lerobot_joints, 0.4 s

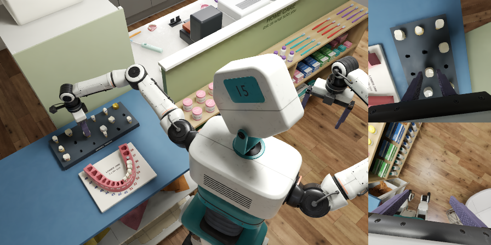R joints 131 35 -103 98 -56 97 -119, 412 -155 293, 0 0 -100, 0 -100 0, 128. L joints 114 63 84 70 75 79 24, -22 762 74, 0 1 -100, 41 91 1, 44. Torso joints 388. Base. Camera -471 -140 1235, 50 35 -79, 54 -84 -4
{"right_j1.pos": 131.1, "right_j2.pos": 35.3, "right_j3.pos": -103.1, "right_j4.pos": 97.6, "right_j5.pos": -55.8, "right_j6.pos": 97.2, "right_j7.pos": -119.5, "right_grip.pos": 100, "left_j1.pos": 113.8, "left_j2.pos": 63.1, "left_j3.pos": 84.4, "left_j4.pos": 69.9, "left_j5.pos": 74.7, "left_j6.pos": 78.6, "left_j7.pos": 23.5, "left_grip.pos": 34, "t1.pos": 387.8, "forward.pos": 0.0, "left.pos": 0.0, "turn_left.pos": 0.0}

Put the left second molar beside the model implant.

{"right_j1.pos": 131.1, "right_j2.pos": 35.3, "right_j3.pos": -103.1, "right_j4.pos": 97.6, "right_j5.pos": -55.8, "right_j6.pos": 97.2, "right_j7.pos": -119.5, "right_grip.pos": 100, "left_j1.pos": 112.9, "left_j2.pos": 63.9, "left_j3.pos": 88.0, "left_j4.pos": 69.7, "left_j5.pos": 74.0, "left_j6.pos": 75.7, "left_j7.pos": 23.6, "left_grip.pos": 34, "t1.pos": 387.9, "forward.pos": -0.1, "left.pos": 0.0, "turn_left.pos": 0.0}
